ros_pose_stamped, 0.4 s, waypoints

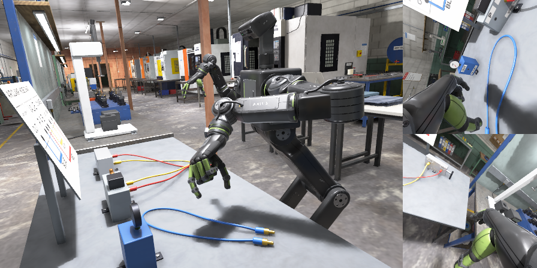R 288 -422 255, 0 0 -100, 100 0 0, 96, tips 15 -12 123, 21 106 124, 4 106 125, -13 107 122, -28 104 102. L 371 492 112, -17 46 -87, -94 -34 0, 47, tips 15 -4 123, 15 -89 124, 6 -44 74, -10 -40 66, -21 -39 60. Base. Camera 473 1101 420, -13 -96 -25, -99 15 -7
right_pose: {position: {x: 0.2875, y: -0.4219, z: 0.2551}, orientation: {x: -0.707, y: -0.707, z: 0.000, w: 0.001}}
right_gripper: {position: 0.0960}
right_thumb: {thumb_x: 0.0150, thumb_y: -0.0120, thumb_z: 0.1231}
right_index: {index_x: 0.0211, index_y: 0.1057, index_z: 0.1242}
right_middle: {middle_x: 0.0040, middle_y: 0.1062, middle_z: 0.1253}
right_ring: {ring_x: -0.0125, ring_y: 0.1067, ring_z: 0.1216}
right_little: {little_x: -0.0281, little_y: 0.1044, little_z: 0.1022}
left_pose: {position: {x: 0.3710, y: 0.4923, z: 0.1117}, orientation: {x: -0.792, y: 0.556, z: 0.207, w: 0.145}}
left_gripper: {position: 0.0471}
left_thumb: {thumb_x: 0.0148, thumb_y: -0.0042, thumb_z: 0.1234}
left_index: {index_x: 0.0151, index_y: -0.0890, index_z: 0.1236}
left_middle: {middle_x: 0.0059, middle_y: -0.0436, middle_z: 0.0740}
left_ring: {ring_x: -0.0098, ring_y: -0.0404, ring_z: 0.0659}
left_little: {little_x: -0.0210, little_y: -0.0387, little_z: 0.0600}
base: {forward: 0.0000, left: 0.0000, turn_left: 0.000}

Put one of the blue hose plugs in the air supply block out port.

right_pose: {position: {x: 0.2873, y: -0.4218, z: 0.2553}, orientation: {x: -0.707, y: -0.707, z: -0.001, w: 0.001}}
right_thumb: {thumb_x: 0.0149, thumb_y: -0.0119, thumb_z: 0.1231}
right_index: {index_x: 0.0211, index_y: 0.1056, index_z: 0.1243}
right_middle: {middle_x: 0.0039, middle_y: 0.1062, middle_z: 0.1253}
right_ring: {ring_x: -0.0126, ring_y: 0.1067, ring_z: 0.1216}
left_pose: {position: {x: 0.3236, y: 0.5590, z: 0.0957}, orientation: {x: -0.890, y: 0.374, z: 0.242, w: 0.101}}
left_gripper: {position: 0.0467}
left_thumb: {thumb_x: 0.0148, thumb_y: -0.0041, thumb_z: 0.1234}
left_index: {index_x: 0.0150, index_y: -0.0892, index_z: 0.1236}
left_middle: {middle_x: 0.0057, middle_y: -0.0437, middle_z: 0.0742}
left_ring: {ring_x: -0.0098, ring_y: -0.0405, ring_z: 0.0655}
left_little: {little_x: -0.0208, little_y: -0.0386, little_z: 0.0600}
base: {forward: -0.0001, left: 0.0000, turn_left: 0.000}
